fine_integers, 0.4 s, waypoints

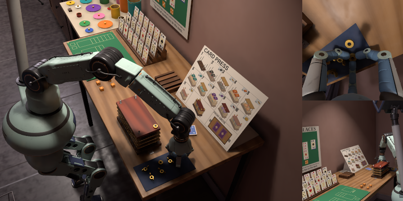R 374 -510 16, 0 0 -100, 43 -90 0, 16, tips 0 -16 132, 14 8 132, -13 7 132. Base. Camera -50 -1092 1079, 32 63 -71, 89 -45 0
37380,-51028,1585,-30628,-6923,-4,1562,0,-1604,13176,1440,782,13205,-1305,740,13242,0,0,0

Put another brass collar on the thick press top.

36897,-49848,8826,-30621,-6920,4,123,0,-1464,13086,1084,621,13009,-942,566,13033,-2,2,0
